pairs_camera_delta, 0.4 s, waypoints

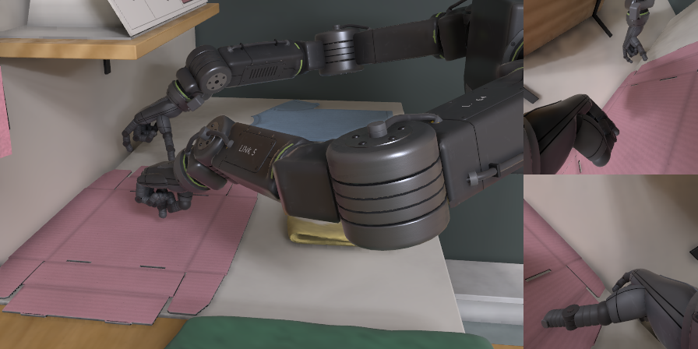R -220 -44 1180, -14 92 37, -99 -15 0, 59, tips 67 -15 85, 12 77 99, 5 36 63, -8 34 56, -18 33 50. L -150 58 918, -25 81 53, 75 51 -43, 0, tips 18 -37 68, 15 -40 104, 5 -37 62, -8 -33 56, -19 -32 50. Base. Camera 429, -1 -93 -37

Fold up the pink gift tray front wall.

R: position x=-16 y=+4 z=+9 rotation rx=+0.2 ry=+1.9 rz=+1.8 grip=-3 thumb thumb_x=+14 thumb_y=+4 thumb_z=-11 index index_x=+0 index_y=+0 index_z=+0 middle middle_x=+0 middle_y=+0 middle_z=+0 ring ring_x=+0 ring_y=+0 ring_z=+0 little little_x=+0 little_y=+0 little_z=+0 | L: thumb thumb_x=+0 thumb_y=+0 thumb_z=+0 index index_x=+0 index_y=+0 index_z=+1 middle middle_x=+0 middle_y=+0 middle_z=+1 ring ring_x=+0 ring_y=+0 ring_z=+1 little little_x=+0 little_y=+0 little_z=+0 | base forward=+0 left=+0 turn_left=+0.0
